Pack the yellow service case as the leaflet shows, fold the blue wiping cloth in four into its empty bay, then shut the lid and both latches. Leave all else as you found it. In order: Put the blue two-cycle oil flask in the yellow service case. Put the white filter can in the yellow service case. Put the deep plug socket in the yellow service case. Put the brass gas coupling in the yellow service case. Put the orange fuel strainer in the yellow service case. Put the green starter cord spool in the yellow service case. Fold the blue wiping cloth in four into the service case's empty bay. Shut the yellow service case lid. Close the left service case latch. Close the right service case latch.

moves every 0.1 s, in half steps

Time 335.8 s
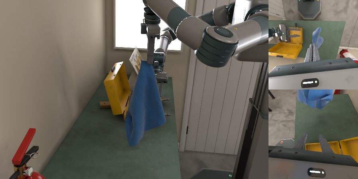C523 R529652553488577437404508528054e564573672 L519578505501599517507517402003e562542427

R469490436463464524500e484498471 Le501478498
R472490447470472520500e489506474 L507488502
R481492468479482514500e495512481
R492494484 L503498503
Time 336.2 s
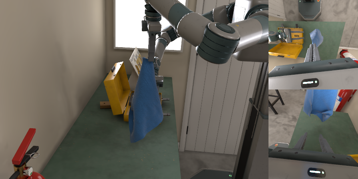C523 R524651545491565425401501512054e562574668 L520576505501599517507517402003e563539427

L503502503
L503510503
L503526503
L502542501
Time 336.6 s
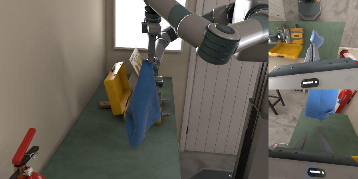C523 R524651544491564424401500512054e562574667 L520579505502599517507517402003e563540427

L502552501
L504556501
L504556501
L502550501
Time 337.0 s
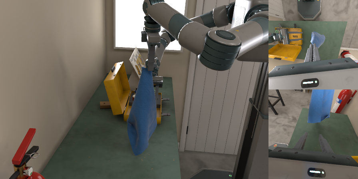C523 R524651544491564424401501512054e562574667 L520588505502599517507517402003e564544426

L502534501
hold
hold
hold
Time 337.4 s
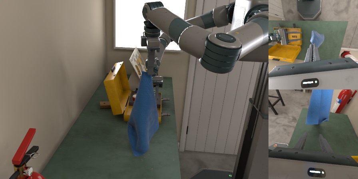C523 R524651544491564424401500512054e562574667 L520592505502599517507517402003e565546425

hold
hold
hold
R505498503 L503496505
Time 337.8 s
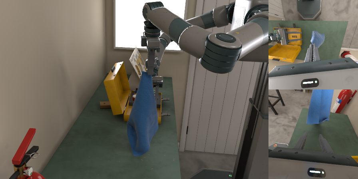C523 R524651544491564424401500512054e562574667 L520592505502599517507517402003e565546425

hold
hold
hold
hold
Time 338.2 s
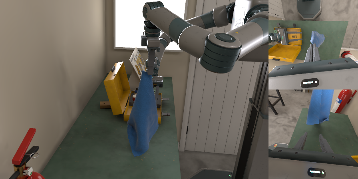C523 R524651545491564424401500512054e562574667 L520591505502599517507517402003e565546425

hold
hold
hold
hold
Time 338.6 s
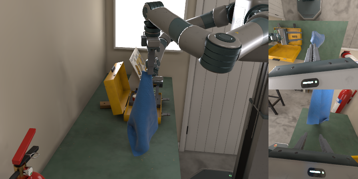C523 R524651545491564424401501512054e562574667 L520591505502599517507517402003e565546425

hold
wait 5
R517492479 L505488503501520502500
R531488453 L505480503502538506500
R547484426 L502474501503556510500e495488503
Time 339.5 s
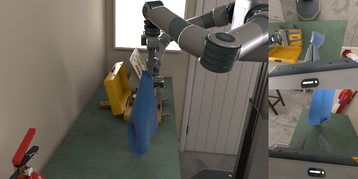C523 R526650542491564424401500512054e561574666 L520590505502598517499517402003e565546425

R556482411 L502478501501566512500e496488501
R558482411 L502484501502574514500
R550482421 L502490501502580514500
R533488450 L503494503502584514500
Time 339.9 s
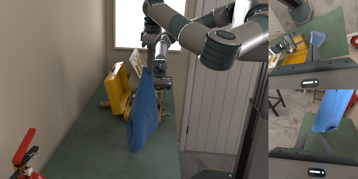C523 R534648528491564424401501512054e560578658 L520588505502598518460517410003e564544425

R518492473 L503496503502586516500
L503498503502586516500
L503498503502586516500
L502498501500586516500
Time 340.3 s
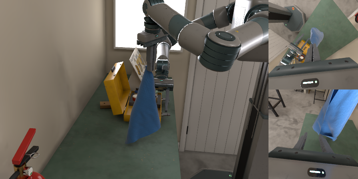C523 R536647524491564424401500512054e560580655 L520588505502598518422513438003e564545426

L502498501500586516500
L502498501502586514500
L502498501502584514500
L503502503501572512500
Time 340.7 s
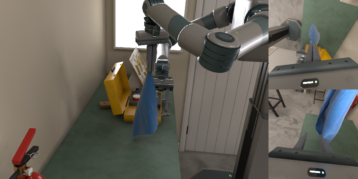C523 R536647524491564424401500512054e560580655 L520588505502598517402506481003e564546426

L503508503501558510500
L505516503500536506500
L504520501
L504516501
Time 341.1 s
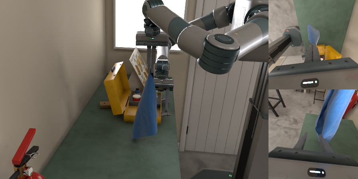C523 R536647524491564424401500512054e560580655 L520590505502599517400501507003e564547426

hold
hold
hold
hold
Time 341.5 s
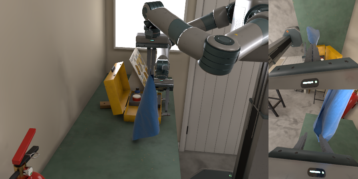C523 R536647524491564424401500512054e560580655 L520591505502599517400501507003e564548426

hold
hold
hold
hold
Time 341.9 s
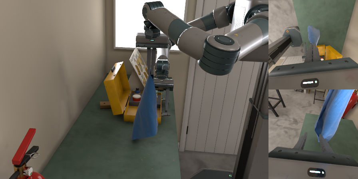C523 R536647524491564424401500512054e560580655 L520591505502599517400501507003e564548426

hold
hold
hold
R501500471501500502485
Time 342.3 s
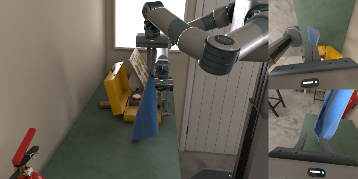C523 R536647524491564424401500512054e560580655 L520591505502599517400501507003e564548426

R497504441501500502482
R495512423
R491522426
R494532436
